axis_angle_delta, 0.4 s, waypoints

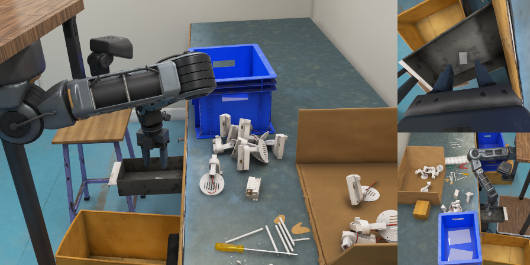R 504 369 85, 0 0 -100, 99 -15 0, 51. Camera 867 -854 881, -15 87 -48, 99 14 -5

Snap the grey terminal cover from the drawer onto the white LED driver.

position: -0.4 0.0 -0.2; rotation: 0.00 0.00 1.00 48.9
